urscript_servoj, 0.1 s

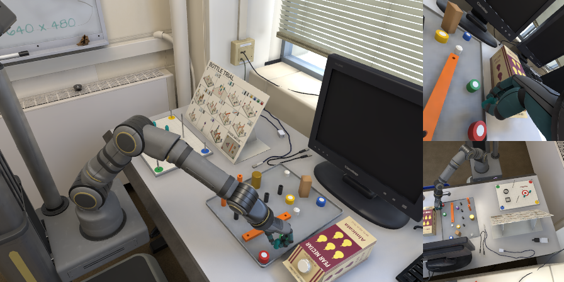R joints 35 32 -19 86 37 30 -39, 449 -398 791, 0 0 -100, 81 -59 0, 7, tips 13 30 103, 19 50 105, 5 50 104. Torso joints 365. Base. Camera 16 -747 1541, 43 68 -60, 84 -54 -1
servoj([0.6092, 0.5655, -0.3398, 1.5091, 0.6422, 0.5288, -0.6767])
rq_move(233)
set_thumb([0.013, 0.030, 0.103])
set_index([0.019, 0.050, 0.105])
set_middle([0.005, 0.050, 0.104])
set_torso([0.365])
set_base([0.000, 0.000, 0.0000])

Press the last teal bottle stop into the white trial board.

servoj([0.5305, 0.4292, -0.3772, 1.5838, 0.5664, 0.5815, -0.6248])
rq_move(255)
set_thumb([0.013, 0.042, 0.099])
set_index([0.018, 0.043, 0.103])
set_middle([0.005, 0.042, 0.101])
set_base([0.000, 0.000, 0.0004])
